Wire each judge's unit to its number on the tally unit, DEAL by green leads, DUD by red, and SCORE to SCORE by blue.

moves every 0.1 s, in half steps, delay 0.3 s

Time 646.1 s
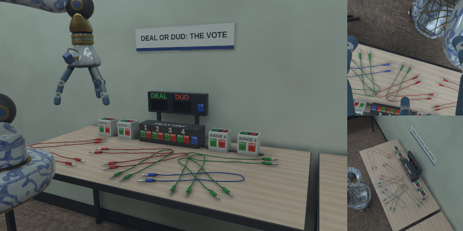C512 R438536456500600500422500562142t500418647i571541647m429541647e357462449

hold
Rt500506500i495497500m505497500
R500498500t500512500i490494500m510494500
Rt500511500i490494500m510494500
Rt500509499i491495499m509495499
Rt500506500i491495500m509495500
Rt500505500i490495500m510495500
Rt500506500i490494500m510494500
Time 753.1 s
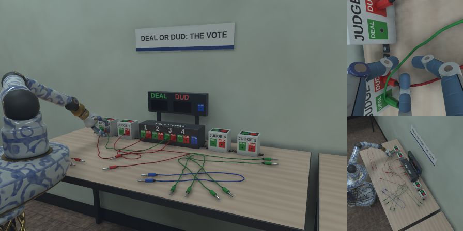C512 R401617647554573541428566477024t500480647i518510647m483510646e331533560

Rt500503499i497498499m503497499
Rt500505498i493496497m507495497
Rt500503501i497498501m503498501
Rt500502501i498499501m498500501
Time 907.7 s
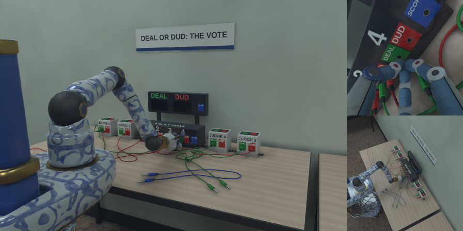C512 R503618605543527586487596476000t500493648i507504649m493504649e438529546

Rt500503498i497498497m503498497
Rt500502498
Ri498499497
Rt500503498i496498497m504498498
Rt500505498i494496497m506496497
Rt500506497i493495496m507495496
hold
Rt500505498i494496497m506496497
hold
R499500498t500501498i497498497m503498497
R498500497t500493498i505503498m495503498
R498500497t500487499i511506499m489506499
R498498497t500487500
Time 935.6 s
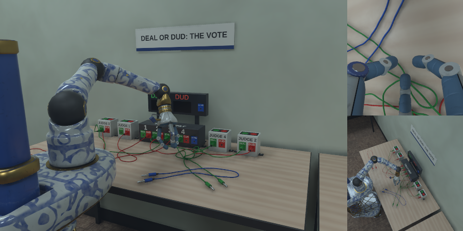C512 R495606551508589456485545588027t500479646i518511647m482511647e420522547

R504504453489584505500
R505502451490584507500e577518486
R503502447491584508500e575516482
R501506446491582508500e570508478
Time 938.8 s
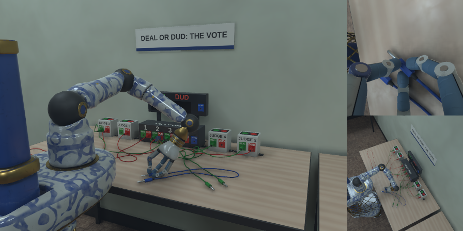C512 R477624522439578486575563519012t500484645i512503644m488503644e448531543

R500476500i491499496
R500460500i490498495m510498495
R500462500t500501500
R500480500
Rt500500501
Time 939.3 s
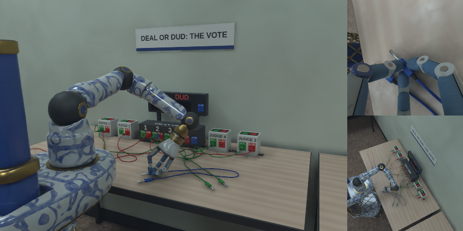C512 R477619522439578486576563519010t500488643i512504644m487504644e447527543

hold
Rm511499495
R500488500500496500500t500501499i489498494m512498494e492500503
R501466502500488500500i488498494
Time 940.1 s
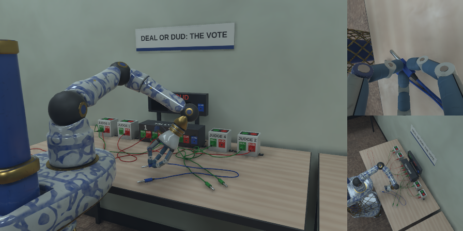C512 R477611522441578479573563528009t500488643i512504644m488504644e444523543

R517488527497408499500e433504515
R515490526497408499500e425498511
R514494524500408500500e419492505
R511494524500408500500i487498494m513499494e414484499
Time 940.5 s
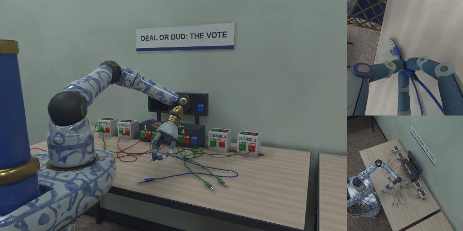C512 R481607527465577447542563565009t500488643i512504644m488504644e431523546

R510494522500408500500e412478492
R512496521499408498500t500500501i487499494e409474485
R512496518499408498500e414466477
R511494516499408498500e421458470
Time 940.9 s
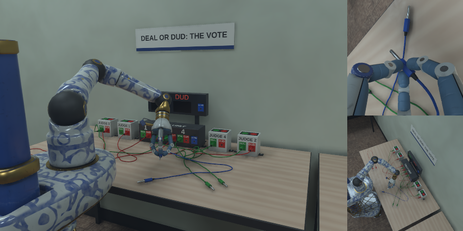C512 R486606531507578437490563577009t500488643i512504644m488505644e414520546

R512494514500408500500e435450465
R512496514500408500500
R515496514501408497500m514499493
R516496513502408499500
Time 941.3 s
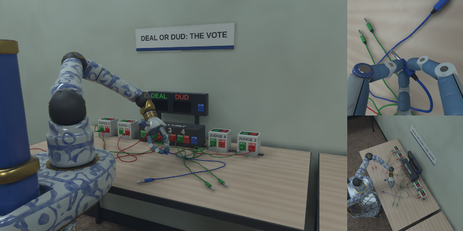C512 R490604536545577456443563553009t500488644i512505644m488505644e398511540

R518496512500406500500
R520496511502408499500t500499500i486499493
R519496514502408499500
R520496515503408501500
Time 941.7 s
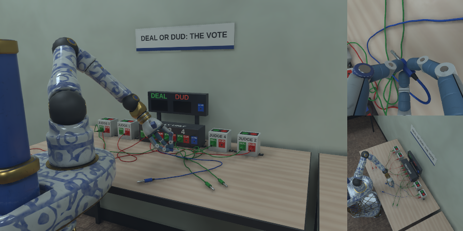C512 R494603541563577495423564504009t500488644i512505644m488505644e400496532

R523494516501410502500e629458462
R526492516501412502500
R523492516504422502500
R521494512504438502500t500499500
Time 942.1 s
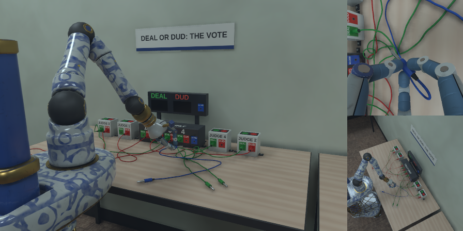C512 R498602546552577536438564454010t500488644i512505644m488505644e422485525

R515496507501460502500
R508498502501482502500
Rt500504498i491497496m509497496
hold
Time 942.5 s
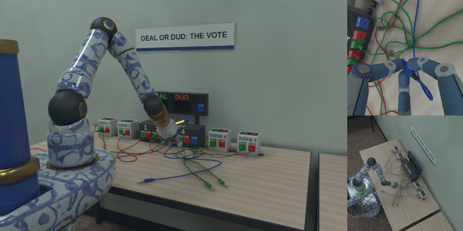C512 R502601550530577557465564432010t500487644i512505644m488505644e440484520

Ri491497495
Rt500501499i490497495m510497495
R506502515m511497495
R517506542
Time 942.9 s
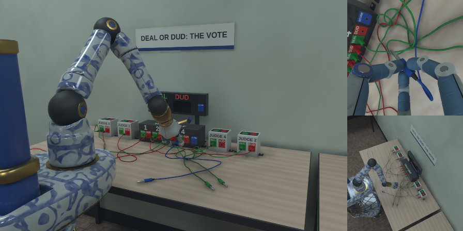C512 R502601550529576558466564431009t500489643i512504644m488504644e441484520

R529510574502500499500t500501500i489498495m511498495
R539514602503498498500
R543522616505498497500
R545534617505500497500i489499495
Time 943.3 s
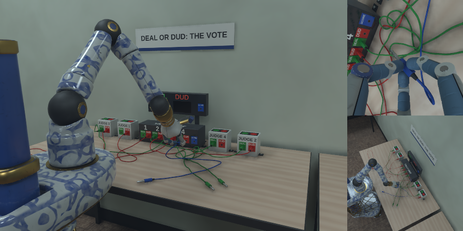C512 R505602559529576558466565432009t500489643i512504644m488504644e441488523

R538544598505500497500
R528552568
R519542538
R509520516m511499495
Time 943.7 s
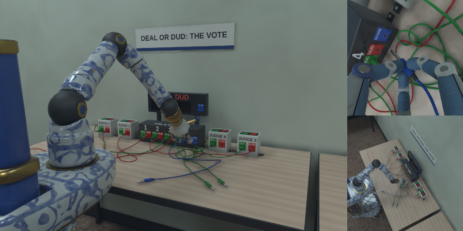C512 R514610583529574560468567433009t500489643i512504644m488504644e446500532

R501506502
Ri488499495
hold
hold
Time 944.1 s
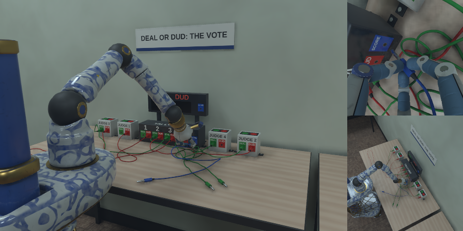C512 R517615588529574561468568434009t500489643i512504644m488504644e448507535

R503496508502502492500m512499494
R506494515500502483500i488499494
R505496518496500481500
R506498515495500482500
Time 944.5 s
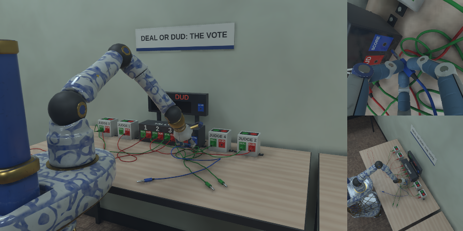C512 R517615588532573561469569434009t500489643i512505644m488505644e447507536

R506500515t500499500
R506500515
R506500513
R504498509t500502499i491497495m509497495
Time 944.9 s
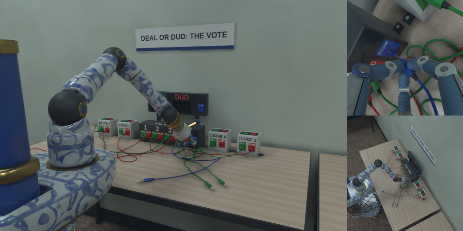C512 R518615592540570559478570432009t500489643i512505644m488505644e441510539

hold
hold
hold
Ri490498496
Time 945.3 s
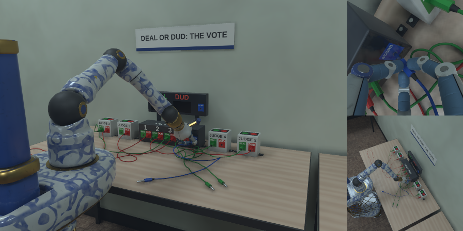C512 R519615594540570559477570432009t500489643i512504644m488504644e442511540

R503500501503500508500t500506497i485495492m515495492
R506500501509500520500t500507497i483494491m517494491
R508498502515500529500t500506497i483494490m517494490
R508500502517500532500m517493490
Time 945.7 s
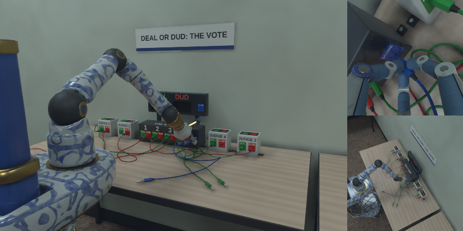C512 R519615594538570560476570433008t500490642i512504644m488504644e443511539

R505500504i483494490
R502498506497500495500
R498498511487498475500t500503498
R498498511485498467500m518492489
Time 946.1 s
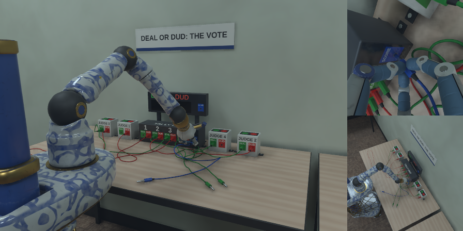C512 R520615594526570566463570440006t500492641i512504644m488505644e454509533

R500500510t500502499i483494490
R504500509505502507500
R507500507510502518500
R505498504506500513500i483494490m518495490
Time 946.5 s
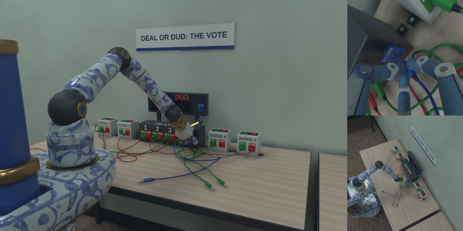C512 R520615595537571560475570433005t500493641i512504644m488505644e445511538

R502498503
Ri483494490
Rt500501500
Ri491497495m510498495
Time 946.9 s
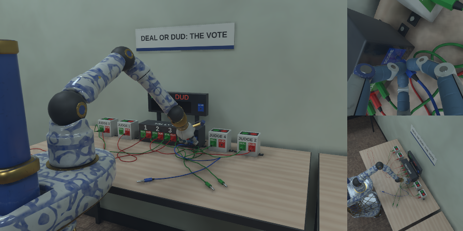C512 R521615596531571563469570436004t500494641i511504643m489503643e451510535

R501498502t500500499i499500500m501500500
R500498500t500499500i501500500m499500500
R501500497t500498500i502501500m499501500
R495504493508500497500t500497501m499501500
R491508487520500491500i501501500
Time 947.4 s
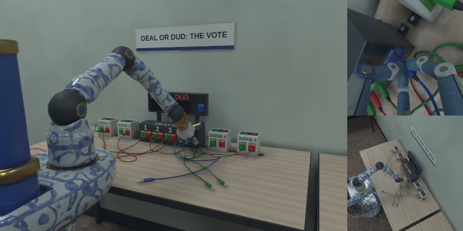C512 R521614596531571563469570436005t500494640i512504644m488503644e451509535

R489508484527500486500
R489508481530500484500i500501500
R491510480532500483500i500501500
R490510478533500485500
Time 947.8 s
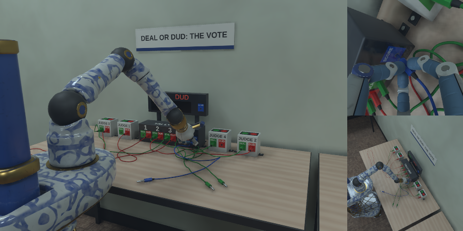C512 R520615594533566568471576441009t500491641i513504644m486504644e449511537

R489510481533500485500t500492505i501504502m500504502
R491508484533500485500t500497502i494499498m507500497
R495506489525500487500t500493504i502503502m498504502
R498504494514500493500
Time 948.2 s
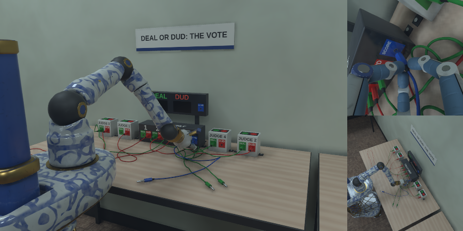C512 R518616590540542582481591463010t500490641i514505644m486504644e449523542

Rm494504504
hold
Rt500504501i497499501m503499501
Rm505497500
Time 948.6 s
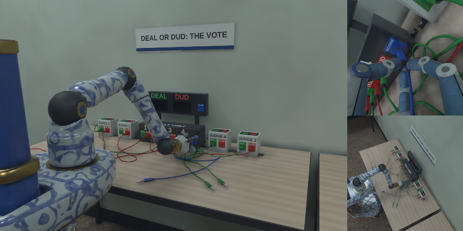C512 R517617588543526586488596477016t500484645i514508645m487507645e450530542

Rt500504500i496498500m506497499
Rt500505500i496497500m506497499
Rt500504498i496497498m505497497
Rt500515492i482489488m519489488
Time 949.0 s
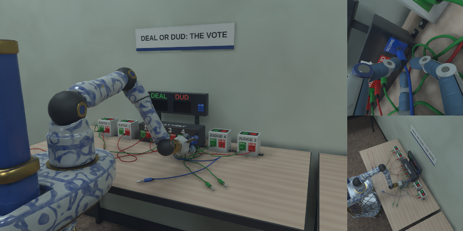C512 R517617588543526587488597477014t500486647i513508647m487507647e450530542

Rt500502499i497498499m503499499
Rt500505498i493496496m507496496
R502498506t500503499i495498498m505498498
R507498517e503496498
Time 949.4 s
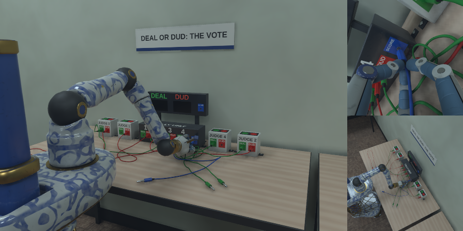C512 R517617588543526587488597477001t500492645i509504645m493503645e451530542

R509496523e503496498
R511494526e502496499
R512494528
R512498528
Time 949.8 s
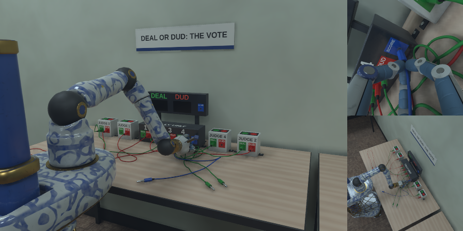C512 R518617590543526586488597477001t500492645i509504645m493504645e451530542

R510498525
hold
hold
R503498508t500502499i493496497m506496497
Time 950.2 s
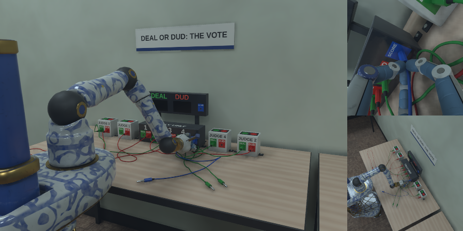C512 R519616593543526586488597477001t500493644i509505645m493505645e451530542

R500498500m506495497
R501500497t500499500i497498498m502498498
R498498497t500491502i504502501m494502501
R497498495t500487502i509506502m489506502
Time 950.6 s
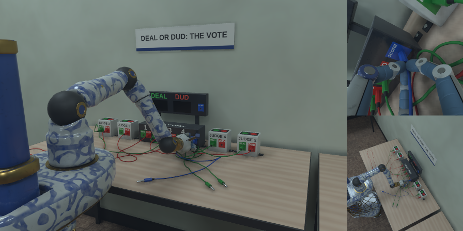C512 R519616592543526586488597477001t500493644i509505645m493505645e451530542

R496496491t500488502i510506502m489506502
R490478478
R485458467498504501500i503502500
R478448461488524508500m499501500
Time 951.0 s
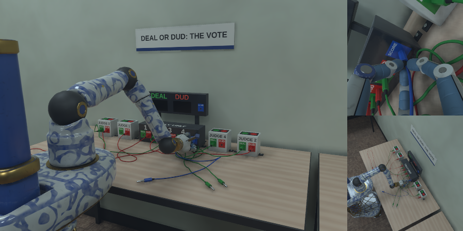C512 R518616591543526587488597477016t500483646i514508646m487508646e451529542

R479452459477546516500
R477462455471562522500
R480478453469568529500e393416479
R480490453470568538500e393442482
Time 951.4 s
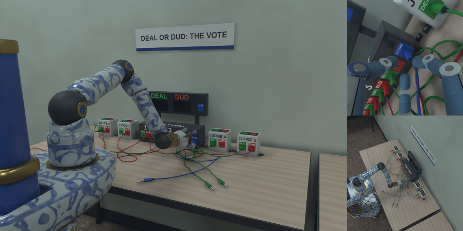C512 R516609585548530582484595475026t500479647i518511647m482511647e446519541

R483494454471566546500e421456481
R485496457472554558500
R489496456474542569500
R493494454483546563500
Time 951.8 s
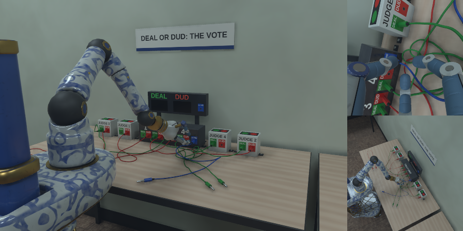C512 R511604573569560540447580471027t500479647i519511646m482511646e422498536

R490494458491558550500
R487498460497572531500
R489500459497582514500
R487502460498586504500
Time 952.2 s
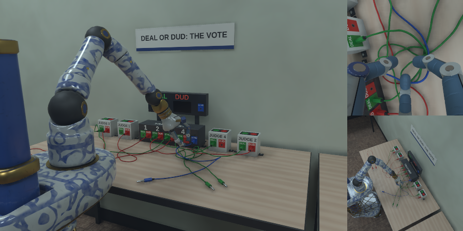C512 R508605562543590508411544488027t500479647i518511646m482511646e432491529

R488502462498586497500e462554541
R490502461495586493500e470560540
R488502462494586495500e485558535
R490502461492584496500e503556529
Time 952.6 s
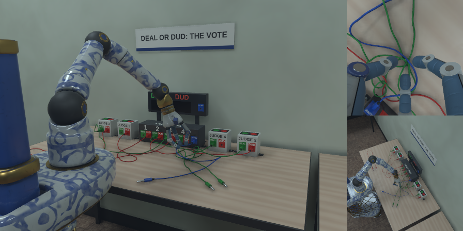C512 R505605553532594485416535542027t500479647i518511646m482511646e425499536

R492502460489584495500
R492502457488584496500
R492502457487584499500
R491502455488584501500e552542508
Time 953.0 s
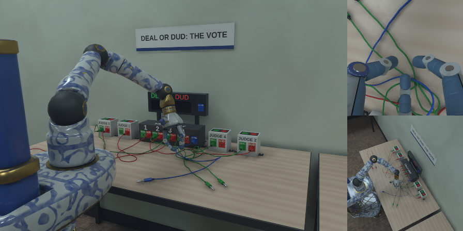C512 R503605544519591463459541581027t500479647i518511646m482511646e425511543

R493504454488584501500
R492504452488584504500
R491502448490582507500
R490502446491582508500e569520484
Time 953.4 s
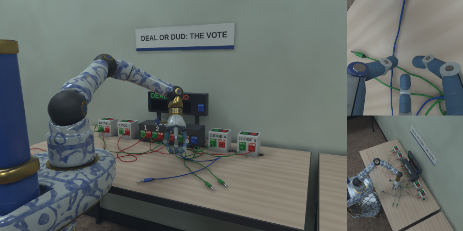C512 R500606534492587451514550586027t500479647i518511646m482511646e435520544

R487506446491580508500
R485514447492578510500
R479520452495570511500
R475532464497548507500
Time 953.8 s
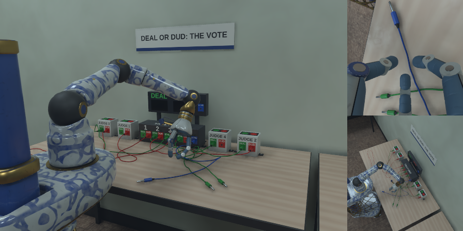C512 R497606523459582460558557558027t500479647i518511646m482511646e450524541

R472538478499524503500e508520502
R482526491e497518507
R493508497500502500500e497504502
hold
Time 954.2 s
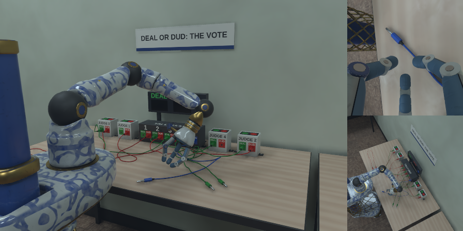C512 R492612515441578479573563526027t500479647i518511646m482511646e457526538

hold
R470514492500498500500
R438528484500496500500
R430532480
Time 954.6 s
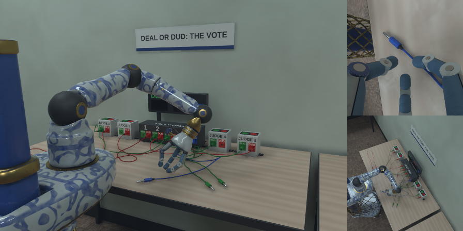C512 R490614514440578481574563524027t500479647i518511646m482511646e457527539

R440532483
R460526488498498501500e479514512
R479518495
R494512499
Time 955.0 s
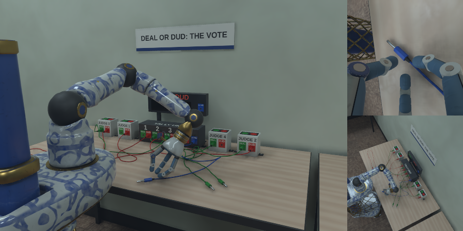C512 R478620511440578480573563526027t500479647i518511646m482511646e450526542

R499510498
hold
Rt500501500i500503501
R497506499t500504499i497501500m503501500
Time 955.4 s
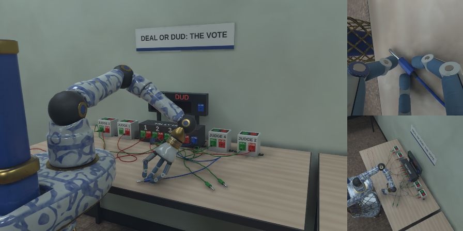C512 R474623509440577479573563526024t500479647i518508645m482508645e448528543

Rt500507497i493499498m507498498
Rt500510496i489497496m511496496
Ri490497496
Rm508498497
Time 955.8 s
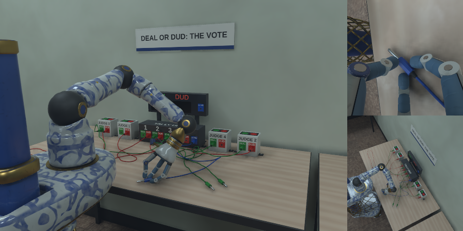C512 R474623509440577479573563526017t500483646i515506644m485506644e448528543

hold
R500504500
hold
hold
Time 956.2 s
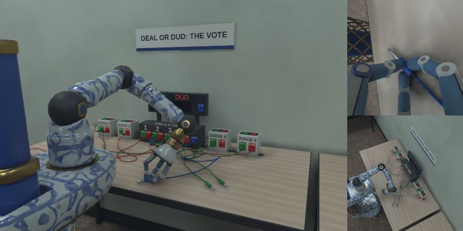C512 R474624509440577479573563526011t500487644i513505644m488505644e448528543

R500498500
R500488500
R500474500m508498496
R500460500t500501500i491498497m509498496
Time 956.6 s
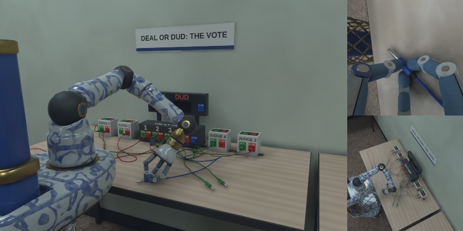C512 R474624509440577479573564526011t500487644i513505644m488505644e448528543

R501462502i491498496
R500480500
hold
hold
